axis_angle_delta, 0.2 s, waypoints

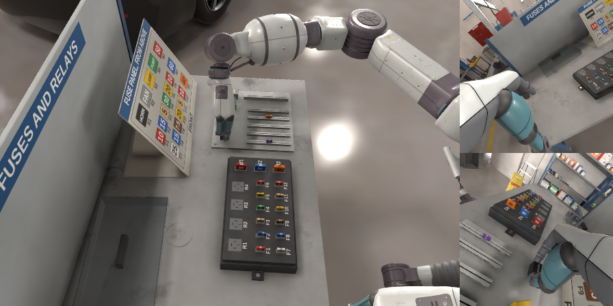R 771 -384 38, 0 3 -100, -1 100 3, 10, tips 21 35 153, 23 78 155, 9 53 89. L 501 247 288, 0 0 -100, -100 0 0, 119, tips 22 14 152, 30 -130 154, 6 -130 154. Camera 740 411 905, 1 -63 -77, -100 -4 1

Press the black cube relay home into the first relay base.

right position: 0.0 0.0 1.9; gripper: 0.0; thumb: 0.1 1.5 -0.4; index: 0.2 -1.3 -0.4; middle: 0.0 0.0 -0.4
left position: 0.0 0.0 0.0
